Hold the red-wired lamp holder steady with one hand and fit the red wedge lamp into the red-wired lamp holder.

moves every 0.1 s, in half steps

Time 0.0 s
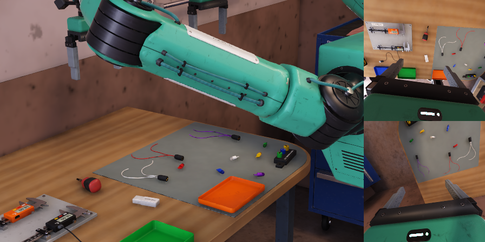C520 R517591672500600500431500428110e609550682 L450592581500600500570499572110e476549492

R504498500500500500488 L504498500500500500488
R501504494498504499500 L506502505498500499500
R496516485496510496483 L509510513497498496482
R489534468489522490500 L515524528492498494500
R482552451482534487488 L523538543489496490488
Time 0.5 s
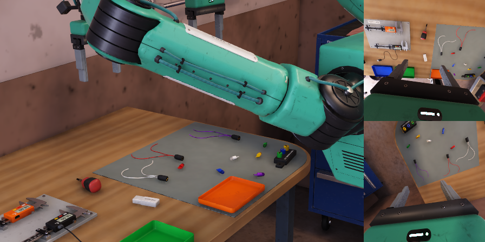C520 R515595667505600494423500436076e606552681 L452596585504600497569500573077e476549496

R477568435475544483500 L529550557487496487500
R474580424469552482488 L533558568484494483489e491506598
R469588415465556485500 L537562573483494480500e492512608
R469588415463558488487 L539564574483494480488e495522612
R471590411461560494500e486570515 L539566574483494480500
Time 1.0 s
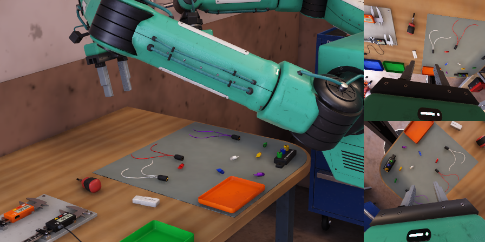C520 R508615649510593466403500474048e596566680 L460610601519597484565500576051e473552519

R470590413461560498488e498574521 L539566574483494480489
R469596415460558500500e506582523 L540572572483494480500
R470602418462556505500 L536580570485496481500
R474606424465552507500 L533586564487496482500
R477600435470546510500 L528584555489496486500
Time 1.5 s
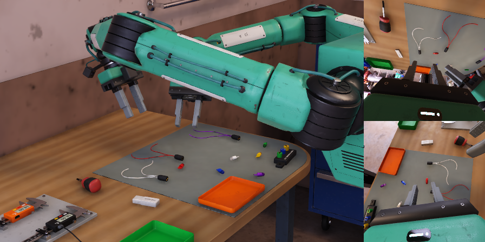C520 R500641627485577438403501524036e597586686 L468631620537588471562500579040e475566546

R484584452479534510500 L523574539492496489500e515560568
R492564471487520507500 L513556522
R498542486495510506500 L507536508499498497500
R501526494 L504522502
R501510498 L503512499500500500500
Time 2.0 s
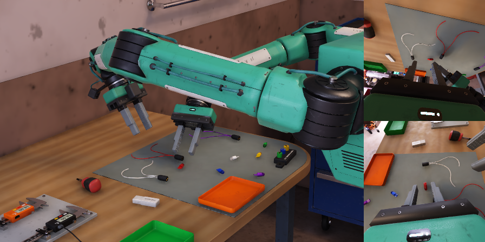C520 R497657620470568433409500541036e599598687 L472645626543585468560500580040e476575556

R501502498500500500500
hold
L501496498
R502498501
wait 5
R504496497 L504496497
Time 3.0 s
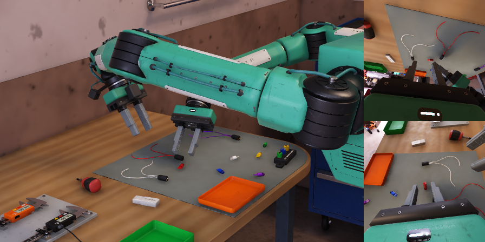C520 R497657620470568433409500541036e599599687 L471645625543585468560500580040e476576556

hold
hold
hold
R500502496 L503498499
R500508491500498500495
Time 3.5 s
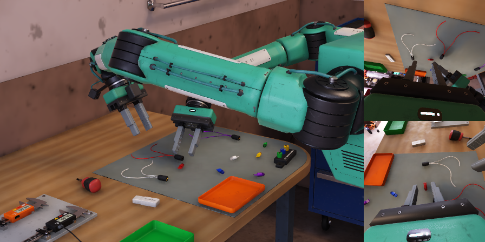C520 R497658620470568433409500541036e599599687 L472645625543585468560500580040e476576556

R499516488e488512492
R497522487500498500496e485512490
R498526490500498500500
R501526494500498500495
R501520498500498500500
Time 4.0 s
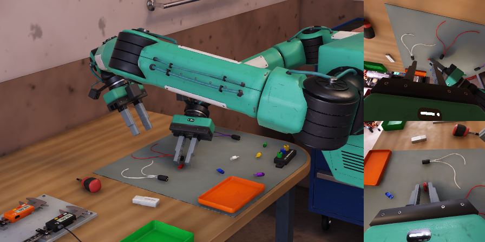C520 R496664617472568433408500539022e597602686 L472645625543585468560500580040e476576556

R503512499
R503504499
hold
R503500499500500500478
hold
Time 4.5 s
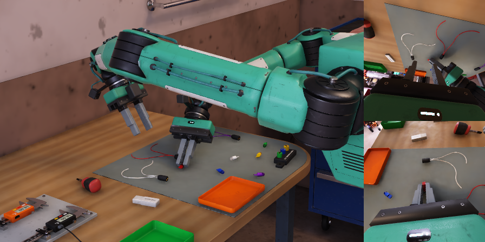C520 R496665617472568432408500539009e597603685 L472645625542585468560500580040e476576556

hold
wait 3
R500492500 L511502501
R502484501 L520508505
R509470513502508501500 L535518511
R520462532500518500500 L548524515e508510520
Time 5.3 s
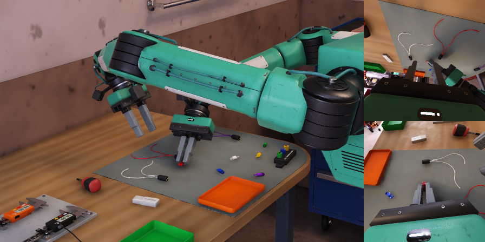C520 R496662618471568433409500540009e598601686 L475647627543585468560500580040e476577557

R535458560499532502500 L558530518e511510528
R545462579499542502500 L563532523
R551474591500548500500 L561534522
R548488587500548500500 L554530518
R538496566500538500500 L538520513
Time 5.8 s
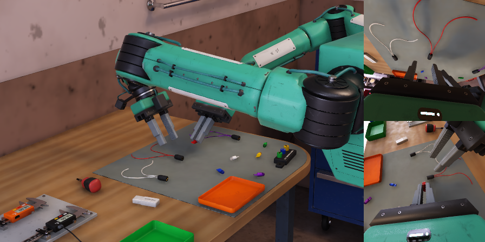C520 R507655638448568448429500571009e618587696 L490655632542585468560500580040e478579561

R525496544500526500500e532466507 L525512508
R512498522e511478501 L513506502
R504498504501504498500e498496499
Re500504500 L499500497
R501498498
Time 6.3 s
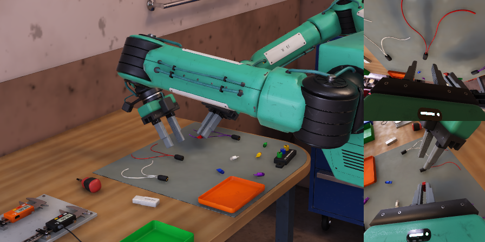C520 R510655644443568455438500579009e623581697 L493657633543585468560500580040e479580563

L501498498
hold
hold
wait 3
R500500496
L499500497
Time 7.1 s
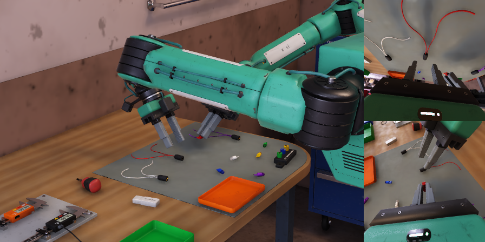C520 R510655644443568455438500579009e623582697 L493657634543585468560500580040e479580563

hold
hold
hold
L504502496
L506508496500500500495
L507518495
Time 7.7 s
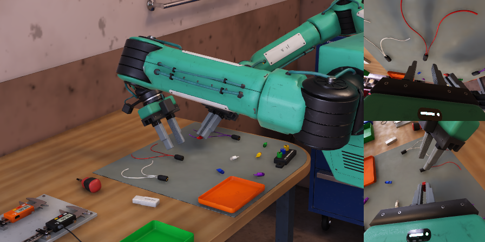C520 R510655644443568455438500579009e623582697 L493659633543585468560500580035e479581562

L507526495499500502490e504514511
L506530496e504516509
L505528498500500500496e505518512
L504524497e504518506
L501514498
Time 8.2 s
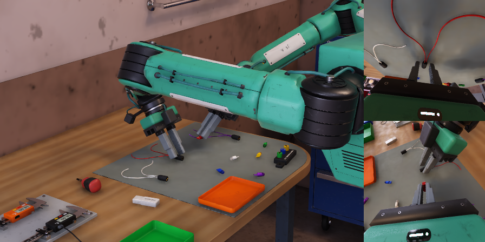C520 R510655644443568455438500579009e623582697 L494666633542585468560500580026e479584564

hold
L501500498
hold
L501498498502500501474
hold
hold
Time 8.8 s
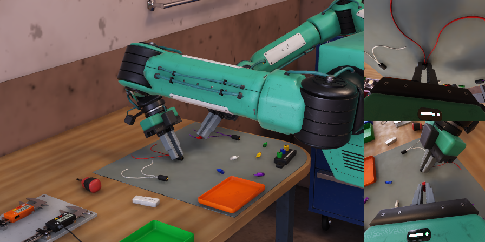C520 R510655644443568455438500579009e623581697 L494667633542585468560500580013e479584563

hold
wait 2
L502490496
L502480496500498500500
L501468498500492500500
L501460498500482500500
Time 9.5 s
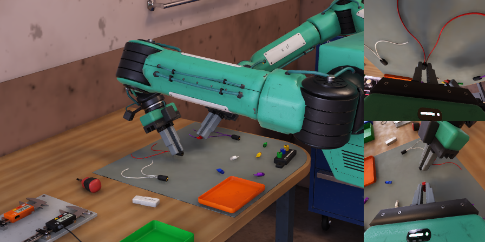C520 R510655644443568455438500579009e623581697 L494662633543585470557500582013e478583562

L502458496500468500500
R503498499 L502464496500452500500e476496454
L502476496500440500500e471504443
L499488497501434498500e473500439
R500498500 L501494498501430498500
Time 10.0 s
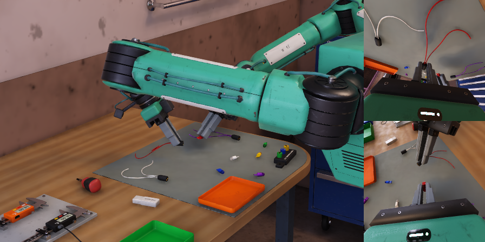C520 R510655644443568455438500579009e623582697 L494656632553585493512501599013e472580549

L502498496500428500500
L502498496502428501500
L502500496502430501500e481504436
R503498499 L501498498500436500500
L501498498500444500500
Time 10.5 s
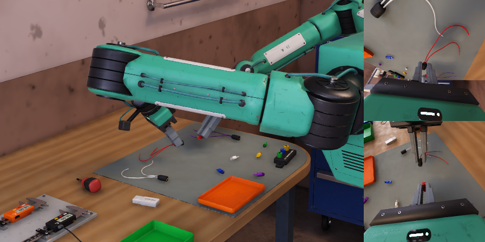C520 R510655645443568455438500579009e623582697 L494656632547585525452501588013e467577532

L501498498500460500500
L501498498500474500500
L501498498500486500500
hold
hold
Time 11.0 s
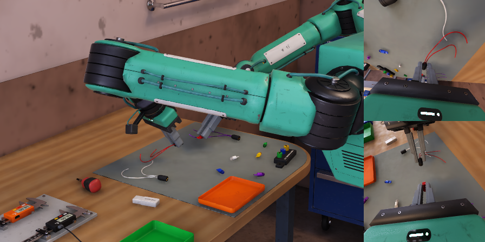C520 R510655645443568455438500579009e623582697 L494656632542585532438501578013e467574527

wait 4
R503498499 L504498502
hold
L503498499
R503496499
hold
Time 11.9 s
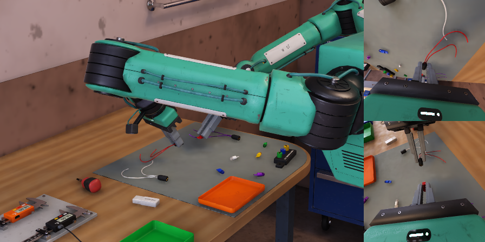C520 R510655645443568455438500579009e624582697 L494656632542585532438501579013e467575527

R501498498 L503498499502500501500
R496498494496500498500 L503498499504500504500
R490498488490500493500 L501498498509500509500
R480496481484500487500 L498498499516500513500e500488487
R471496477479502485500 L498500499522500518500
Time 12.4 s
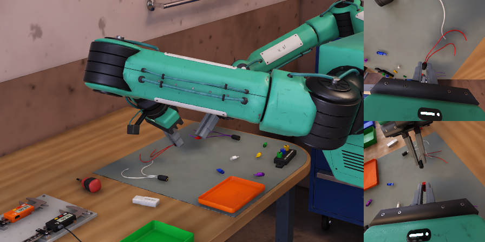C520 R509655643445568452438506578009e621585697 L494656632539585536438495578013e467573525

R469496473475502483500 L500500500526500520500
R471496474475500483500 L503498499524500519500
R477494479479500487500 L501498498518500513500
R485496486487500491500 L503498499513500509500e498504490
L503498499
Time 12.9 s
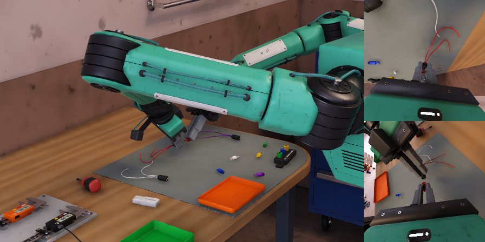C520 R501654638454564439441530575009e613593694 L494656632527581552441471575013e467570520

R499498497498502499500
hold
R503498499500500500500
hold
hold
